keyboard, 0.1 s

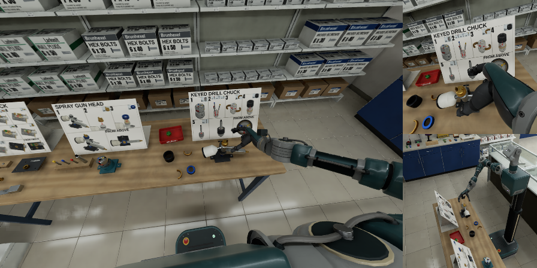R 153 528 373, -72 68 13, 19 1 98, 96, tips 15 -12 123, 23 106 124, 6 106 125, -10 40 66, -22 39 60. Base. Head -8 52. Camera 711, 0 79 61, 100 0 0

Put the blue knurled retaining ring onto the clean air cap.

> a5 r11 s1 q1 l1 x2 thumb 0 6 1 index 0 -5 1 middle 0 -3 0
